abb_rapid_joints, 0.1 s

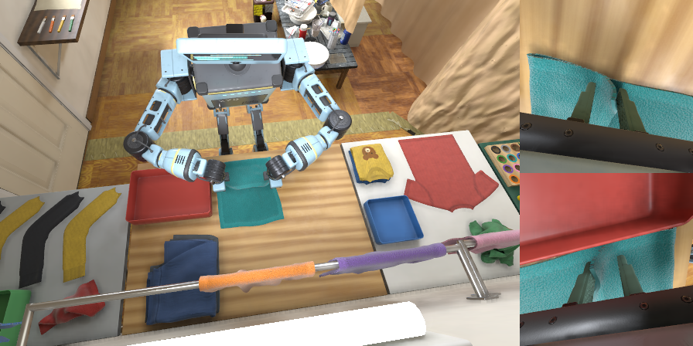R joints 115 33 -86 101 94 -95 -23, 478 -139 812, -19 1 -98, -98 0 19, 32. L joints 118 25 -90 92 96 -92 -22, 496 92 811, -20 0 -98, 98 1 -20, 31. Torso joints 320. Base. Camera 939 -58 1835, -43 9 -90, 16 99 2
T_ROB_R: MoveAbsJ [114.9,33.5,-85.8,100.5,93.9,-95.0,-22.6], vmax, fine, tool0;
T_ROB_R: g_MoveTo 32.0;
T_ROB_L: MoveAbsJ [118.1,24.8,-90.0,92.1,96.4,-92.4,-22.2], vmax, fine, tool0;
T_ROB_L: g_MoveTo 31.3;
Set_torso [319.7];
Set_base [0.0,0.0,0.0];

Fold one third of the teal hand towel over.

T_ROB_R: MoveAbsJ [115.5,34.8,-86.1,104.2,89.2,-92.7,-20.6], vmax, fine, tool0;
T_ROB_R: g_MoveTo 38.0;
T_ROB_L: MoveAbsJ [119.4,26.1,-91.1,96.0,92.0,-89.5,-19.7], vmax, fine, tool0;
T_ROB_L: g_MoveTo 37.3;
Set_torso [318.4];
